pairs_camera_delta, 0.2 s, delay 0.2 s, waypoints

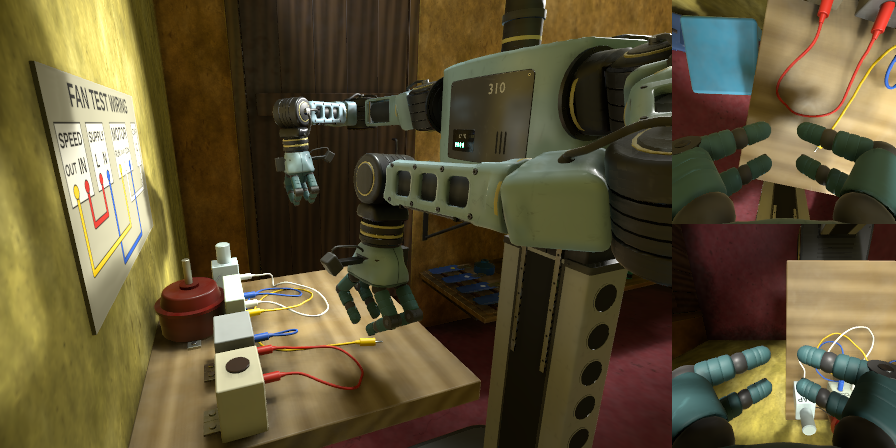R -82 -45 908, 8 96 28, 33 24 -91, 22, tips 19 -19 109, 19 19 109, -19 20 109, -19 -19 109. L 53 155 536, -6 98 21, -54 -21 82, 22, tips 19 19 109, 19 -19 109, -19 -19 109, -19 20 109. Base. Camera 376, -2 -96 -27

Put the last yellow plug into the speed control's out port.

R: position x=+0 y=+0 z=+1 rotation rx=+0.2 ry=+0.1 rz=+0.0 grip=+1 thumb thumb_x=+0 thumb_y=+0 thumb_z=+0 index index_x=+0 index_y=+0 index_z=+0 middle middle_x=+0 middle_y=+0 middle_z=+0 ring ring_x=+0 ring_y=+0 ring_z=+0 | L: position x=-17 y=+22 z=+81 rotation rx=+0.8 ry=+28.0 rz=+9.0 grip=+1 thumb thumb_x=+0 thumb_y=+0 thumb_z=+0 index index_x=+0 index_y=+0 index_z=+0 middle middle_x=+0 middle_y=+0 middle_z=+0 ring ring_x=+0 ring_y=+0 ring_z=+0 | base forward=+0 left=-1 turn_left=+0.0
